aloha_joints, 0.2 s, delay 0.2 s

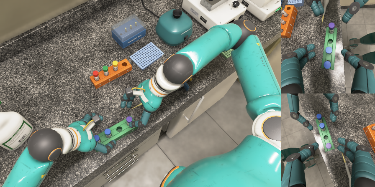R joints 100 60 -47 135 -93 77 -61, 391 -12 114, 19 49 -85, 93 -36 0, 50, tips 0 -34 145, 12 33 146, -12 33 147. L joints 70 59 -20 130 -86 85 -107, 403 79 81, 5 -59 -81, -100 4 -8, 69, tips 0 44 145, 12 -43 147, -12 -43 147. Torso joints 382. Camera 160 147 792, 35 -30 -89, -62 -79 2
[1.217, 1.034, -0.349, 2.272, -1.497, 1.492, -1.865, 0.55, 0.000, 0.044, 0.145, 0.012, -0.043, 0.147, -0.012, -0.043, 0.147, 1.742, 1.054, -0.820, 2.353, -1.617, 1.349, -1.066, 0.39, 0.000, -0.034, 0.145, 0.012, 0.033, 0.146, -0.012, 0.033, 0.147, 0.382]

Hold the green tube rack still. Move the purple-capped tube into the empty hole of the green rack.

[1.084, 1.019, -0.403, 2.285, -1.622, 1.419, -1.952, 0.41, 0.000, 0.037, 0.146, 0.012, -0.038, 0.147, -0.012, -0.038, 0.147, 1.655, 1.049, -0.871, 2.387, -1.737, 1.311, -1.057, 0.32, 0.000, -0.030, 0.145, 0.012, 0.030, 0.146, -0.012, 0.030, 0.147, 0.382]
